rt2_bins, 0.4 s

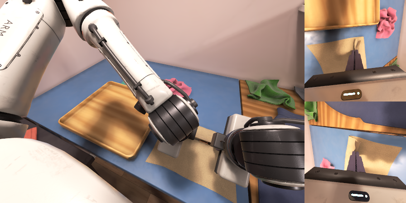R 422 -25 32, 54 7 -84, -83 -11 -55, 2. L 406 102 30, 54 7 -84, 83 10 55, 2. Base. Head 32 42. Camera 141 44 398, 63 39 -67, 53 -85 0

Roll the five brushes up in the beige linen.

0 115 126 128 125 144 127 248 115 126 129 126 144 128 249 128 128 128 128 128
